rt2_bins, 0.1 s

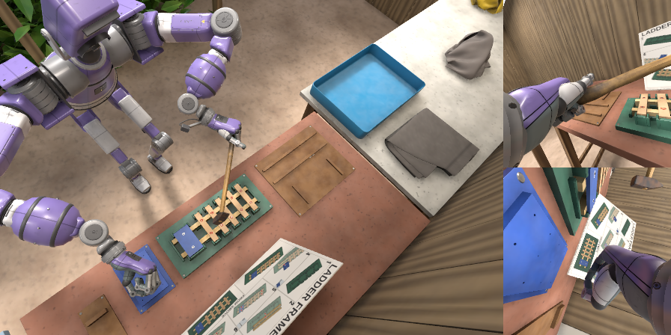R 724 -366 883, 69 -60 -41, 65 76 0, 0, tips 18 41 106, 19 52 108, 6 44 67, -10 41 59. L 600 155 885, 58 -4 -82, -70 -54 -47, 0, tips 64 -97 79, 22 -37 62, 5 -41 52, -12 -41 47. Base. Camera 903 -226 1770, -23 37 -90, 75 65 8

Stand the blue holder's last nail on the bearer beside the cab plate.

0 133 144 132 128 128 133 255 128 128 128 128 128 128 128 128 128 128 128 128 129 127 128 119 145 122 255 128 128 128 128 128 128 128 128 128 128 128 128 128 128 128
